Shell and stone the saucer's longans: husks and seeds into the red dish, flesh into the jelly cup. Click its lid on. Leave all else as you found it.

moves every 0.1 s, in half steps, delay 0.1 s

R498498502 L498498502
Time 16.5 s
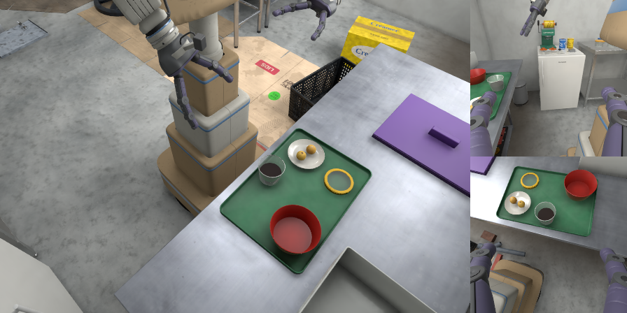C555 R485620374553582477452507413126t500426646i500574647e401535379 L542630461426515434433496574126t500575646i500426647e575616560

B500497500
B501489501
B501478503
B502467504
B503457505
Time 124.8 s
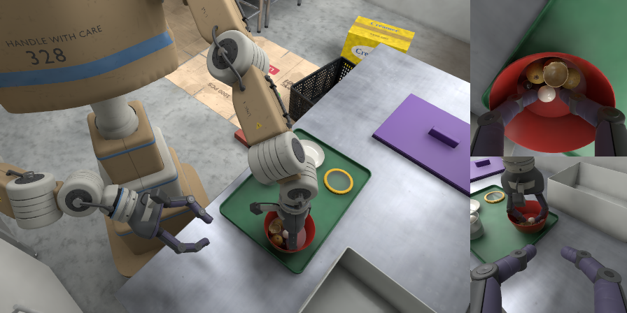C555 R483648310586551492491500400029t500477646i500523647e371626331 L531676320507600496496504600026t500521646i500479646e499592371

hold
hold
hold
hold
hold
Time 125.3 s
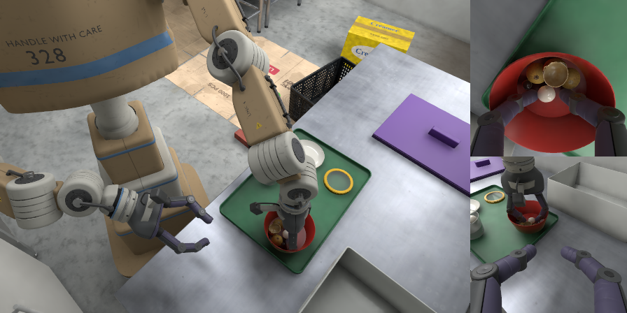C555 R483648310586551492491500400029t500477646i500523647e371626331 L531676320507600496496504600026t500521646i500479646e499592371

hold
hold
L496506504
L496508504
L496510504
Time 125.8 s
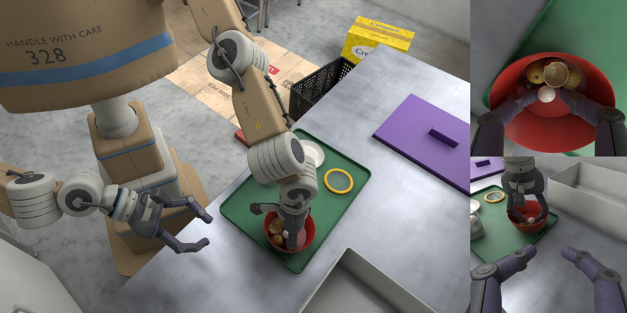C555 R483648310586551492491500400029t500477646i500523647e371626331 L531676320507600497496504600026t500522646i500479646e499592371

L496510502
hold
hold
hold
Lt500502502
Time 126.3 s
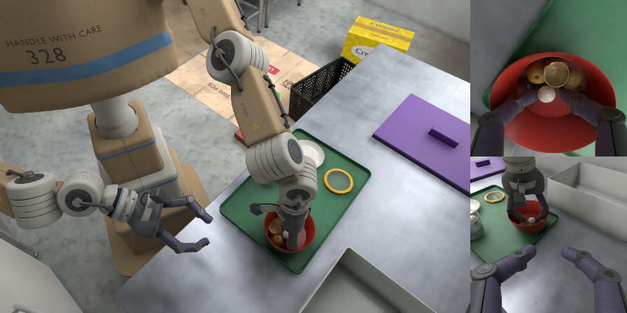C555 R483648310586551492491500400029t500477646i500523647e372626331 L531676320507600497496504600026t500522646i500479646e499592371

hold
hold
hold
hold
Lt500501501
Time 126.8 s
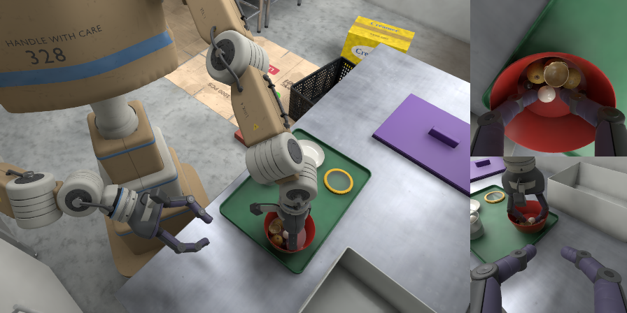C555 R483648310586551492491500400029t500477646i500523647e372626331 L531676320507600497496503600026t500522646i500479646e499592371

hold
hold
hold
hold
hold
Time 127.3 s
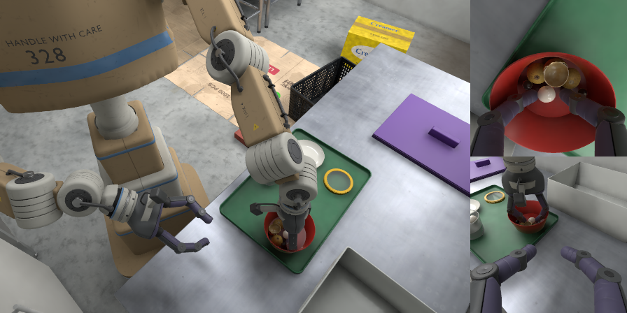C555 R483648310586551492491500400029t500477646i500523647e372626331 L531676320507600497496503600026t500522646i500479646e499592371

hold
hold
hold
hold
hold
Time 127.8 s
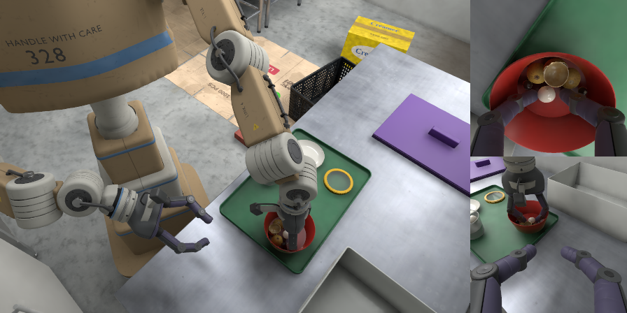C555 R483648310586551492491500400029t500477646i500523647e372626331 L531676320507600497496503600026t500522646i500479646e499592371

hold
hold
hold
hold
hold
